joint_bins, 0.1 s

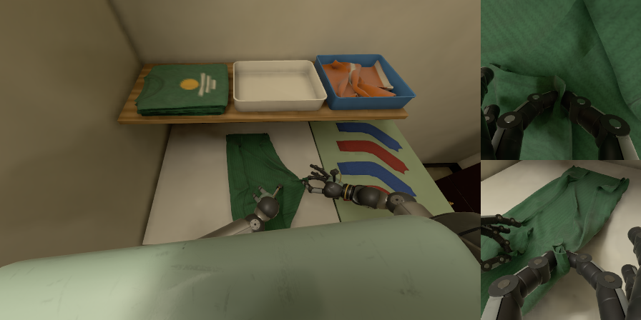R joints -35 45 14 100 -45 17 115, 393 -338 905, 58 65 -50, 70 -70 -10, 0, tips 0 -11 146, 23 78 145, 0 6 147, -23 77 145. L joints 7 -1 -72 85 24 -66 93, 350 -176 802, 36 -24 -90, -71 -70 -10, 0, tips 0 8 146, 23 -78 145, 0 -8 147, -23 -78 145. Torso joints 885. Base. Head -6 59. Camera 120 -11 1596, 51 -6 -86, -11 -99 0

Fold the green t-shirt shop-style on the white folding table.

128 128 128 128 128 128 128 0 128 128 128 128 128 128 128 128 128 128 128 128 128 127 129 126 124 129 126 0 128 128 128 128 128 128 128 128 128 128 128 128 128 128 128 128 128 128
